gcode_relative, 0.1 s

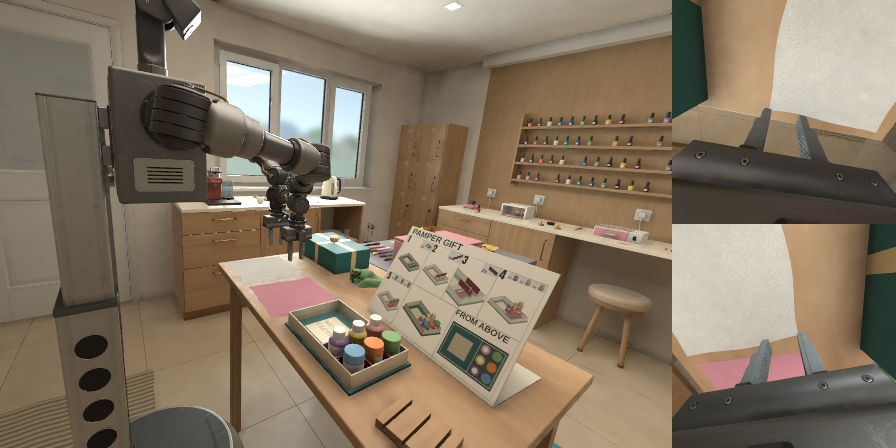R 503 35 68, 0 0 -100, 100 -2 0, 37. L 507 219 75, 0 0 -100, -100 3 0, 36. Base. Camera -50 -936 466, 59 78 -22, 80 -59 8

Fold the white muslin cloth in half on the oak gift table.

T1 G91 G1 X-0.1 Y0.1 Z-7.3
T2 G91 G1 X-0.5 Y0.0 Z-8.4
